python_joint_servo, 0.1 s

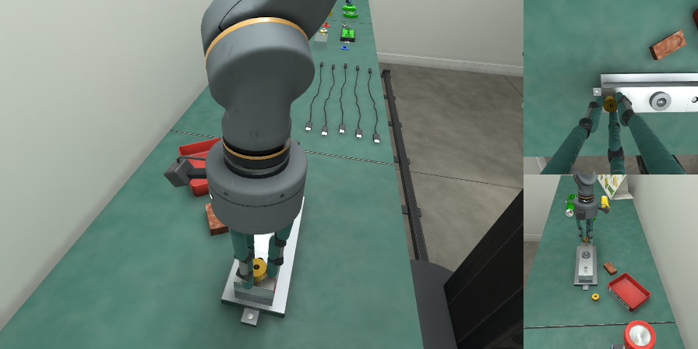R joints -37 2 63 86 -9 36 164, 527 336 83, -1 -1 -100, 67 -74 0, 28. Torso joints 863. Camera 472 563 462, 16 -73 -66, -97 -24 2
arm.servo_j([-0.653, 0.038, 1.097, 1.508, -0.165, 0.634, 2.855])
arm.gripper.move(0.028)
torso.move(0.863)

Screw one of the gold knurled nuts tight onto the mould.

arm.servo_j([-0.630, 0.006, 1.097, 1.509, -0.168, 0.633, 2.684])
arm.gripper.move(0.038)
